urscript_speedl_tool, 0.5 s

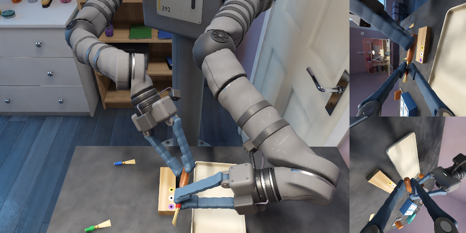R 19 517 360, 48 66 -57, 72 -67 -17, 16. L 15 522 285, -89 45 10, 44 89 -11, 7. Camera 609, 0 70 71, 100 0 0

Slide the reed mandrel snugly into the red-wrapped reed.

speedl(in_tool([0.000, 0.000, 0.000, 0.00, 0.00, 0.00]), a=5) # right
rq_move(255) # right
speedl(in_tool([0.001, -0.001, 0.001, 0.00, -0.01, 0.00]), a=5) # left
rq_move(206) # left
